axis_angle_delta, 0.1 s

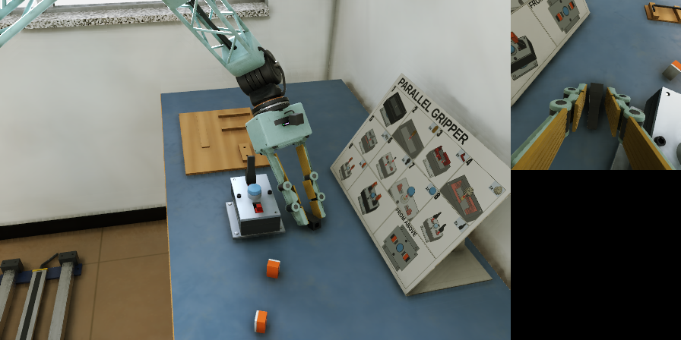R 901 191 30, 22 -65 -72, -95 -32 0, 34. Camera 628 -513 710, 16 78 -60, 98 -20 1

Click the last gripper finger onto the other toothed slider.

position: 0.0 0.0 0.0; gripper: 0.0
